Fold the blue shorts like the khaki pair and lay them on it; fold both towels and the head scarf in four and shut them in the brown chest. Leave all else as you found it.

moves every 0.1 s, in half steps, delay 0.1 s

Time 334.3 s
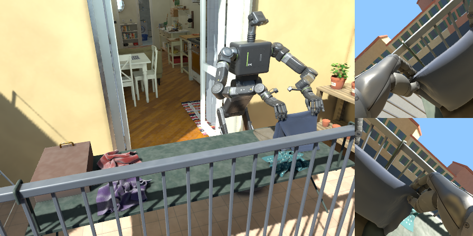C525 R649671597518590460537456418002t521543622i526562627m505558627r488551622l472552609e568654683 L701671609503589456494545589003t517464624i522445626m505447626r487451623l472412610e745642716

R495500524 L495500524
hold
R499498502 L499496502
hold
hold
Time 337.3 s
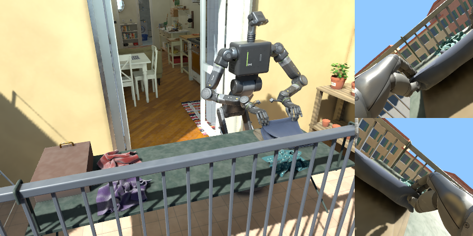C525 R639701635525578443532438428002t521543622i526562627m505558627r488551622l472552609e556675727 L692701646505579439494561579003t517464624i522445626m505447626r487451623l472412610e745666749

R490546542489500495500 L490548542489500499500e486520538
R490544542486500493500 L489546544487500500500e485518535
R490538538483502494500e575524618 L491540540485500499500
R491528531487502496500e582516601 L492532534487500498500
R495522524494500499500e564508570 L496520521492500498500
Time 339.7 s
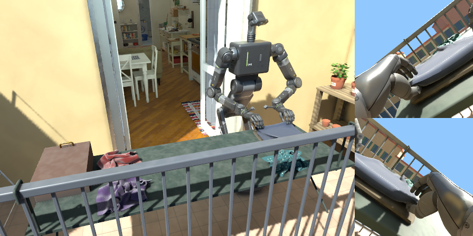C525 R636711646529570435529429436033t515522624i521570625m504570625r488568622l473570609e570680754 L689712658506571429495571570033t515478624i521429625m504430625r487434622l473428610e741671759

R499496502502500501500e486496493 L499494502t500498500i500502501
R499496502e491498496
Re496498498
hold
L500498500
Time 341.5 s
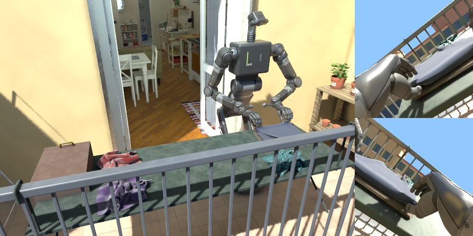C525 R634709654529573438530432433030t515524624i521570625m504570625r488570622l472572609e562677758 L687710666505573432494568573031t515477624i521431626m504430625r488430621l473427610e743670764

R487466513522500509500 L496468521524500501500
R490456497530500512500 L503454504530500502500
R491448496531500513500 L508444497532500503500
R495440497533500514500 L508436497532500503500e529472459
R497438496531500513500 L508436497534502504500
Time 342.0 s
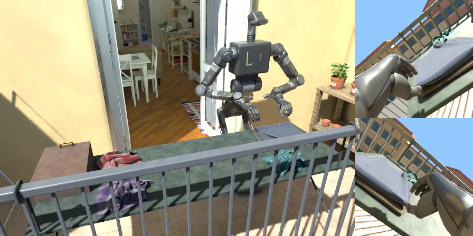C525 R631699657520587455535451420030t515524624i521570625m504570625r488570622l472572609e544669737 L687699669504587451493549587031t515477624i521431626m504430625r488430621l473427610e749665760

R502436487531498513500 L510436489534502504500
R504436475531498513500 L511436479534500504500
R505438462530500512500 L512438468532500503500
R505442453528500512500 L512440462530500502500
R505446449526500511500 L513446455526500502500
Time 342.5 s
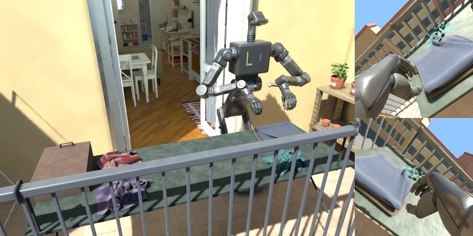C525 R632684651510597479540476411030t515524624i521570625m504570625r488570622l472572609e547665713 L690684665501597477492523597031t515477624i521431626m504430625r488430621l473427610e752658744

R504448446523500512500 L514448453526500502500
R507450445521500511500 L513452451523500503500
R507452445521500508500e542468420 L513454451521500502500e491462433
R504458451517500506500 L510462458519500503500
R503470463513500506500 L507470468515500501500
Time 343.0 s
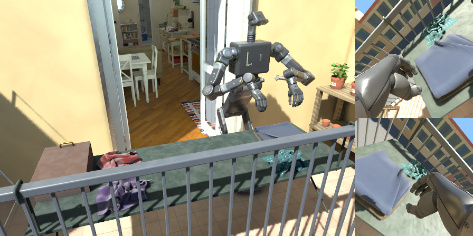C525 R633673638502600497541496409030t515524624i521570625m504570625r488570622l472572609e557659693 L693673654500600496492504600031t515477624i521431626m504430625r488430621l473427610e749650728

R501482480507500504500 L504482482
hold
hold
hold
hold
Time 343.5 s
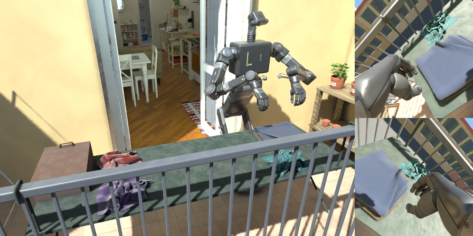C525 R633670636501600500541500409030t515524624i521570625m504570625r488570622l472572609e559657690 L693671651500600500492500600031t515477624i521431626m504430625r488430621l473427610e748648725

hold
hold
R501500503 L500498504
L500496504
R500498504
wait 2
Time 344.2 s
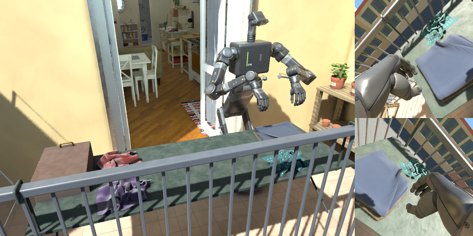C525 R633671636501600500541500409030t515524624i521570625m504570625r488570622l472572609e559657690 L694671652500600500492500600031t515477624i521431626m504430625r488430621l473427610e749648725

hold
R513502496 L507496504500502500500
R530506490 L514496507500504500500
R552510481 L525494508500506500500
R565516477 L530492511500508500500
R570520472 L535490511500508500500
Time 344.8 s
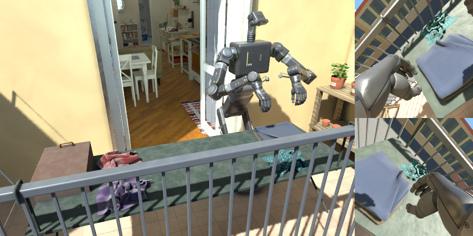C525 R639673633501600500541500409030t515524624i521570625m504570625r488570622l472572609e567658687 L697670652500600500495500600031t515477624i521431626m504430625r488430621l473427610e752647728

R568526471 L534490512500508500500
R563528471 L532492512500508500500
R563530471 L532492512500508500500
R562534470 L531492509500510500500
R560536469 L531492509500510500500
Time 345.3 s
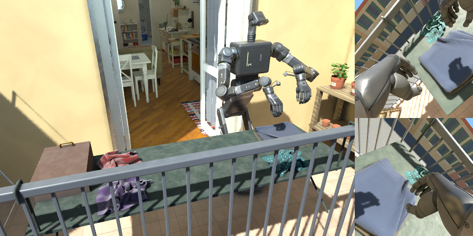C525 R656680626500600501541500409030t515524624i521570625m504570625r488570622l472572609e582659683 L705668655500600500502500600031t515477624i521431626m504430625r488430621l473427610e758644734

R556540468 L531492509500508500500
R554542469 L530492511500508500500
R550544467497500501500 L527492509500512500500
R547546468 L527492509500514500500
R543552468 L525492508500514500500
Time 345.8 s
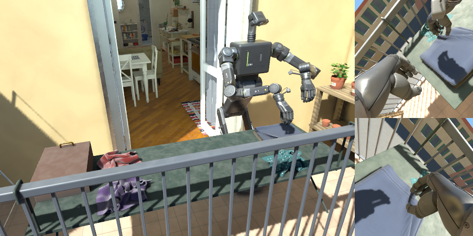C525 R670691617500600500541500409030t515524624i521570625m504570625r488570622l472572609e596657681 L713667657500600500511500599031t515477624i521431626m504430625r488430621l473427610e764641740

R538554468 L525494508500516500500
R534558468 L521494506500516500500
R531558469 L519494507498516499500
R523550476 L514494507498512499500
R515538483 L511494505500510500500
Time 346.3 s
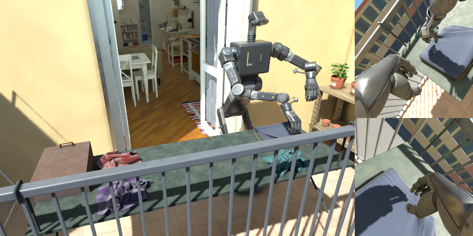C525 R680705609499600500541500409030t515524624i521570625m504570625r488570622l472572609e609654681 L719666658500600500525500597031t515477624i521431626m504430625r488430621l473427610e767638745

R506518492
hold
L497498501
hold
R497498501
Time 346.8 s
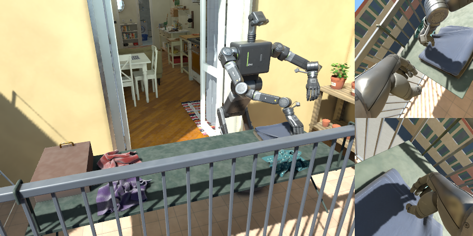C525 R682709607500600500541500409030t515524624i521570625m504570625r488570622l472572609e612653681 L720666658500600500528500596031t515477624i521431626m504430625r488430621l473427610e768637745

hold
hold
L495496502
hold
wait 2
R487500498
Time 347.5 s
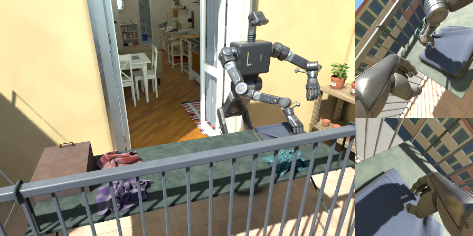C525 R682709607500600500541500409030t515524624i521570625m504570625r488570622l472572609e612653681 L720665658500600500527500596031t515477624i521431626m504430625r488430621l473427610e768637745

R478500496
R463502493
R457502492
R451502491
R450500488
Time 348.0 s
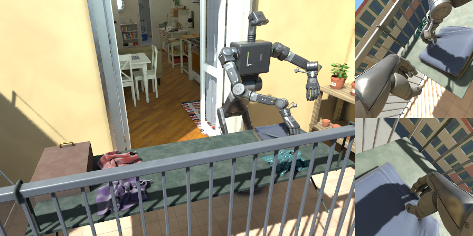C525 R674710605500600499541500409030t515524624i521570625m504570625r488570622l472572609e605655681 L720665658500600500528500596031t515477624i521431626m504430625r488430621l473427610e768637745

R450500488e461502494
R450500488
R450498488
R452498489
R450496488
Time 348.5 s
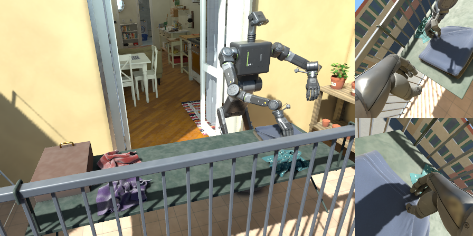C525 R662710602500600500541500409030t515524624i521570625m504570625r488570622l472572609e596656680 L720665658500600500528500596031t515477624i521431626m504430625r488430621l473427610e768637745

R450496488
R449494490
R451492496
R454484502
R456476507
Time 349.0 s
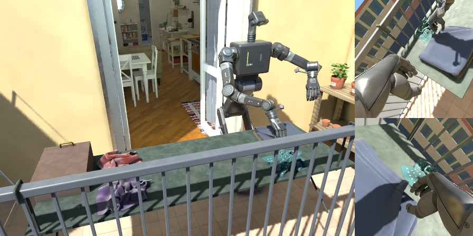C525 R650709600500600499541500409030t515524624i521570625m504570625r488570622l472572609e586657681 L720665658500600500528500596031t515477624i521431626m504430625r488430621l473427610e768637745

R461468512
R466464514
R471462517
R473460518
R476460522
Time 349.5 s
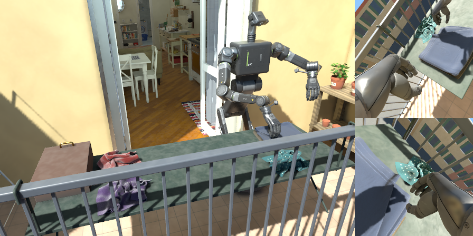C525 R642700604500600499541499409030t515524624i521570625m504570625r488570622l472572609e577657682 L720665658500600500527500596031t515477624i521431626m504430625r488430621l473427610e768637745

R478458522
R481458524
R481458524
R485460526
R485460526e473488500
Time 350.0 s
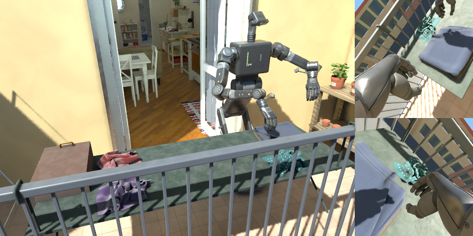C525 R637691609500600499541499409030t515524624i521570625m504570625r488570622l472572609e569656684 L720665658500600500527500596031t515477624i521431626m504430625r488430621l473427610e768637745

R486460529
R486458529
R489460530
R492460530
R496468527
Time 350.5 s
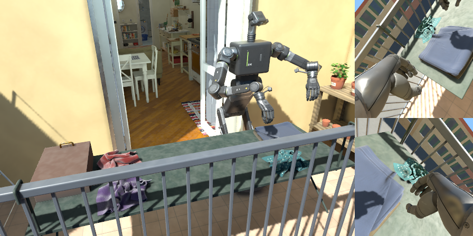C525 R635681616500600499541499409030t515524624i521570625m504570625r488570622l472572609e564654684 L720665658500600500527500596031t515477624i521431626m504430625r488430621l473427610e768637745

R496476521
R498486513 L499498502
hold
hold
hold
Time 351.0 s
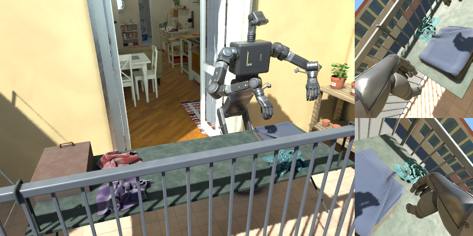C525 R634678619500600500541500409030t515524624i521570625m504570625r488570622l472572609e563654684 L720665658500600500528500596031t515477624i521431626m504430625r488430621l473427610e768637745

hold
B500498500
B500494500
B500490500
B500486500
B500482500
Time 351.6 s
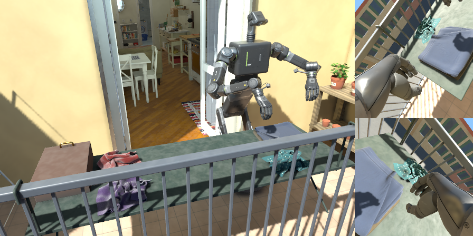C525 R631678618500600500541500409030t515524624i521570625m504570625r488570622l472572609e559654683 L717665658500600500527500596031t515477624i521431626m504430625r488430621l473427610e764637744

B500477501
B500473501
B500469501
B500465500
B500462501
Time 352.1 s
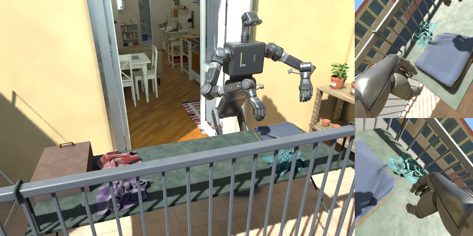C525 R618678614500600500541500409030t515524624i521570625m504570625r488570622l472572609e546654680 L703665654500600500527500596031t515477624i521431626m504430625r488430621l473427610e750637741

B500458501
B500455501
B500451501
B500448501
B500445501
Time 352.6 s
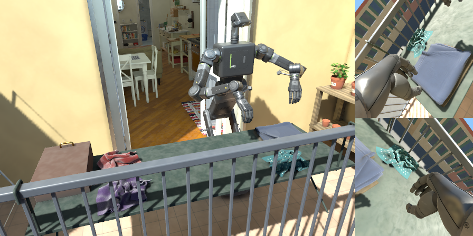C525 R595678608500600500542500409030t515524624i521570625m504570625r488570622l472572609e523654673 L681665648500600500527500596031t515477624i521431626m504430625r488430621l473427610e728637735

B500442501
B500440501
B500437501
B500435501
B500432501
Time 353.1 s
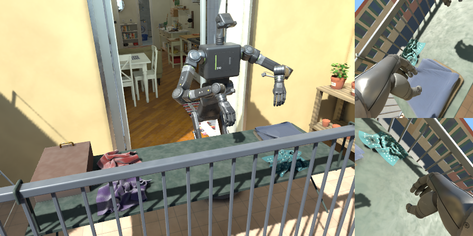C525 R565678600500600500542500409030t515524624i521570625m504570625r488570622l472572609e493654665 L650665640500600500527500596031t515477624i521431626m504430625r488430621l473427610e697637728

B500431501
B500428502
B500428502
B500427502
B500426501
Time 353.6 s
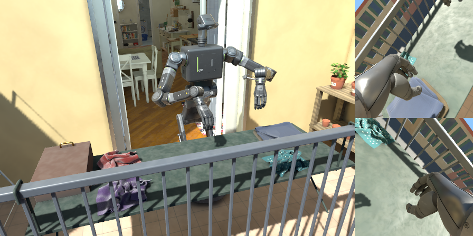C525 R530678590500600500543500410030t515524624i521570625m504570625r488570622l472572609e458654654 L615665631500600500526500597031t515477624i521431626m504430625r488430621l473427610e662637719

B500424501
B500424501
B500423502
B500423502
B500423501
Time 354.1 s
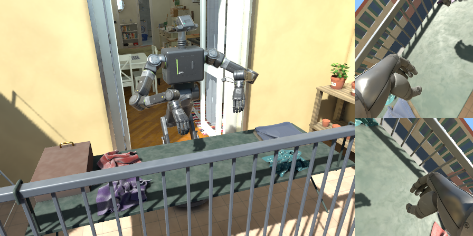C525 R493678579500600500543500410030t515524624i521570625m504570625r488570622l472572609e420654643 L578665621500600500525500597031t515477624i521431626m504430625r488430621l473427610e624637709

B500424501
B500425501
B500427502
B500427502
B500428502
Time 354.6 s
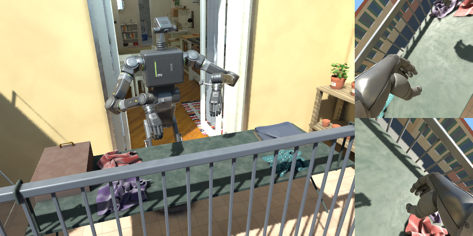C525 R457678568500600500544500410030t515524624i521570625m504570625r488570622l472572609e384654632 L541665610500600500525500597031t515477624i521431626m504430625r488430621l473427610e587637699

B500430501
B500432501
B500434501
B500435501
B500439501
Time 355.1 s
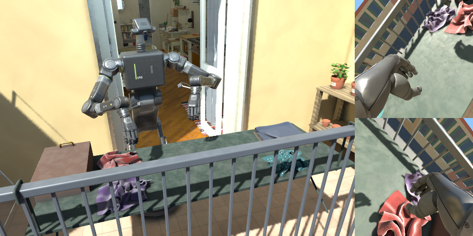C525 R424678558500600500544500410030t515524624i521570625m504570625r488570622l472572609e350654622 L508665601500600500525500597031t515477624i521431626m504430625r488430621l473427610e553637689

B500441501
B500443501
B501446501
B501449501
B500453501
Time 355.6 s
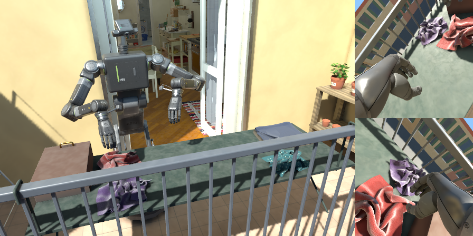C525 R397678550500600500544500410030t515524624i521570625m504570625r488570622l472572609e323654613 L481665593500600500524500597031t515477624i521431626m504430625r488430621l473427610e526637681

B499456501
B500461501
B500463501
B500468501
B500471501
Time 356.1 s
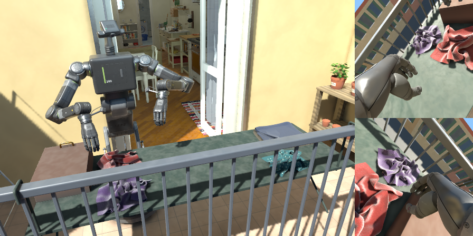C525 R378678544500600500545500411030t515524624i521570625m504570625r488570622l472572609e304654607 L462665587500600500524500597031t515477624i521431626m504430625r488430621l473427610e506637676

B500476500
B500479500
B500484500
B500488501
B500492500
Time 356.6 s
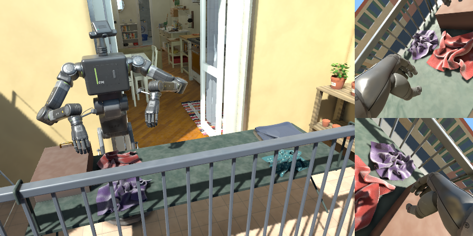C525 R368678541500600500545500411030t515524624i521570625m504570625r488570622l472572609e294654604 L452665584500600500524500597031t515477624i521431626m504430625r488430621l473427610e497637673

hold
hold
hold
hold
R499498502
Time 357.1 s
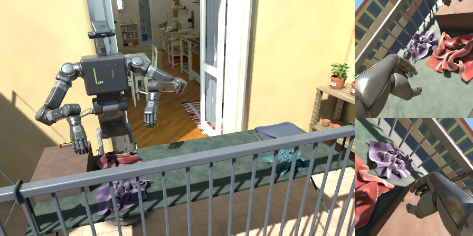C525 R368678541500600500545500411030t515524624i521570625m504570625r488570622l472572609e294654604 L452665584500600500524500597031t515477624i521431626m504430625r488430621l473427610e496637673

hold
hold
hold
hold
R486490515497502496500t500495500i500505500m500505500r500505500l500505500
R471482530494504490500t500493500i500507500m500507500r500507500l500507500
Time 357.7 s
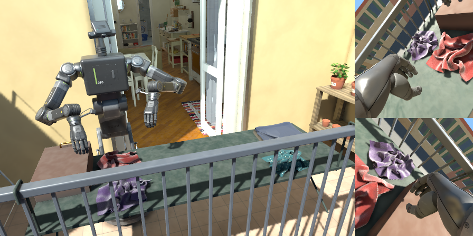C525 R368678541500600500545500411030t515524624i521570625m504570625r488570622l472572609e293654605 L451665584500600500524500597031t515477624i521431626m504430625r488430621l473427610e496637673

R451472549488508483500
R437466563485510477500
R429466570484510474500
R428472569484510474500
R433482563481508475500
